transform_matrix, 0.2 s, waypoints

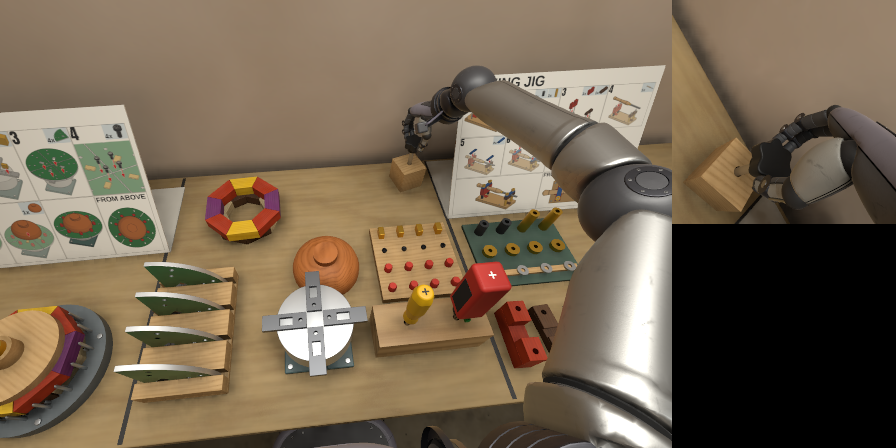R 668 -240 980, 0 -1 -100, 96 28 0, 34, tips 13 16 104, 20 63 105, 5 63 105, -8 34 53. Base. Head -6 54. Camera 123 -9 1451, 58 -6 -81, -10 -100 0
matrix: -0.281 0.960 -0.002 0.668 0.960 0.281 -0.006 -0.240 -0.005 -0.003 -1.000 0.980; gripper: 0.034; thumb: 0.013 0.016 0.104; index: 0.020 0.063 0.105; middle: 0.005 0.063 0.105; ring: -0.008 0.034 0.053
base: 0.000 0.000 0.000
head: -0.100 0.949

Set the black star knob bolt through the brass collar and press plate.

matrix: -0.281 0.960 0.000 0.668 0.960 0.281 0.002 -0.240 0.002 0.000 -1.000 1.020; gripper: 0.020; thumb: 0.018 0.059 0.084; index: 0.017 0.039 0.097; middle: 0.004 0.040 0.096; ring: -0.008 0.034 0.050
head: -0.098 0.949
